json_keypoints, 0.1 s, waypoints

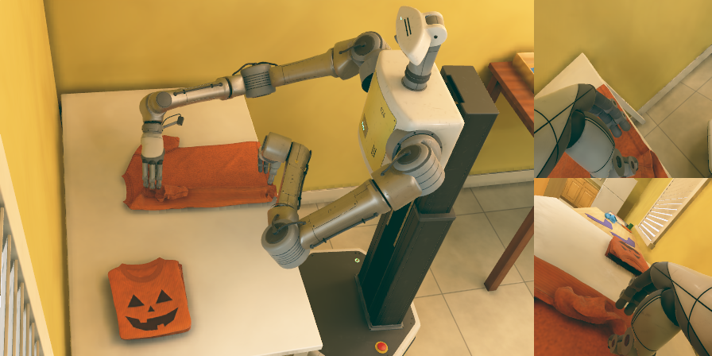R 724 -132 831, 2 28 -96, 8 96 28, 37, tips 14 24 134, 25 77 135, 6 77 136, -11 78 131. L 359 -147 828, 0 10 -99, 5 99 10, 36, tips 14 -24 134, 25 -77 135, 7 -77 135, -12 -78 131. Base. Camera 754 1275 2365, -18 -66 -72, -98 14 12
{"right": {"points": [721.2, -165.9, 946.0, 721.5, -159.0, 822.9, 725.8, -104.8, 839.0], "thumb": [14.3, 24.4, 133.8], "index": [24.7, 77.3, 135.4], "middle": [6.5, 77.3, 135.6], "ring": [-11.4, 78.2, 131.3]}, "left": {"points": [358.4, -159.4, 947.4, 360.4, -119.3, 830.8, 357.4, -175.2, 825.1], "thumb": [14.3, -24.5, 134.1], "index": [24.8, -77.0, 134.9], "middle": [6.7, -77.0, 135.2], "ring": [-11.6, -78.0, 131.3]}, "base": [0.0, 0.0, 0.000]}

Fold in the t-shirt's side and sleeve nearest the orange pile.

{"right": {"points": [722.0, -183.9, 968.3, 721.9, -185.3, 844.8, 727.9, -128.8, 858.0], "thumb": [13.9, 23.4, 133.8], "index": [24.7, 78.1, 135.4], "middle": [6.5, 78.0, 135.6], "ring": [-11.4, 79.2, 131.3]}, "left": {"points": [360.6, -179.0, 965.9, 361.1, -142.1, 848.1, 360.6, -200.1, 844.2], "thumb": [14.0, -23.7, 134.1], "index": [24.7, -77.7, 134.9], "middle": [6.7, -77.7, 135.2], "ring": [-11.6, -79.0, 131.3]}}
